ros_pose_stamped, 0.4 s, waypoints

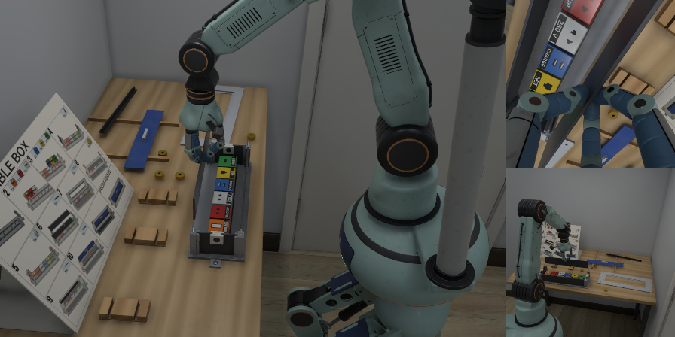R 394 -50 945, 0 0 -100, 100 -1 0, 0, tips 0 -10 146, 6 4 145, -4 4 146. Base. Camera 281 896 1620, -1 -80 -59, -100 -3 6
pose: {position: {x: 0.3939, y: -0.0500, z: 0.9450}, orientation: {x: -0.710, y: -0.705, z: -0.001, w: 0.001}}
gripper: {position: 0.0000}
thumb: {thumb_x: 0.0000, thumb_y: -0.0099, thumb_z: 0.1456}
index: {index_x: 0.0057, index_y: 0.0039, index_z: 0.1450}
middle: {middle_x: -0.0042, middle_y: 0.0039, middle_z: 0.1455}
base: {forward: 0.0000, left: 0.0000, turn_left: 0.000}

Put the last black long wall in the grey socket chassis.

pose: {position: {x: 0.3940, y: -0.0500, z: 0.8607}, orientation: {x: -0.713, y: -0.701, z: 0.008, w: 0.004}}
gripper: {position: 0.0273}
thumb: {thumb_x: 0.0000, thumb_y: 0.0139, thumb_z: 0.1296}
index: {index_x: -0.0220, index_y: -0.0127, index_z: 0.1197}
middle: {middle_x: 0.0231, middle_y: -0.0130, middle_z: 0.1194}
base: {forward: 0.0000, left: 0.0001, turn_left: 0.000}
